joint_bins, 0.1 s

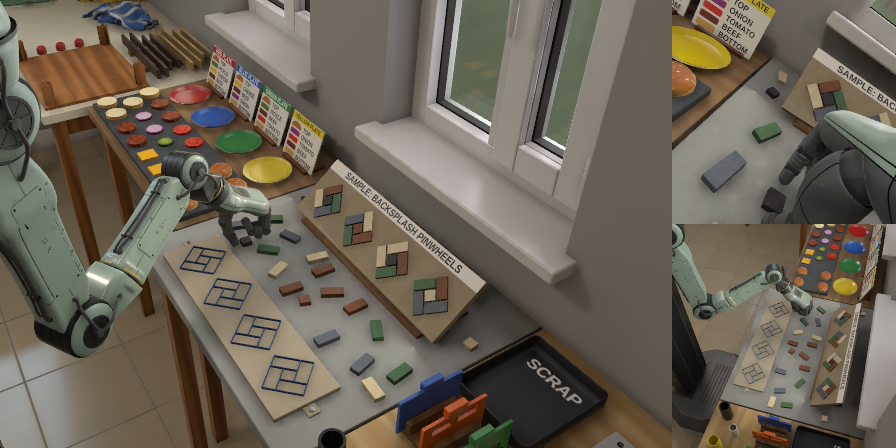R joints -30 1 116 -17 -83 31, 521 212 23, 1 7 -100, 100 -5 1, 21, tips 20 28 149, 20 84 151, 8 52 89, -13 48 80. Torso joints 669. Base. Camera 51 -879 930, 44 67 -60, 84 -53 1

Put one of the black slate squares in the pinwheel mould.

128 128 126 128 130 129 46 128 128 128 128 128 128 128 128 128 128 128 128 128 128 128 128
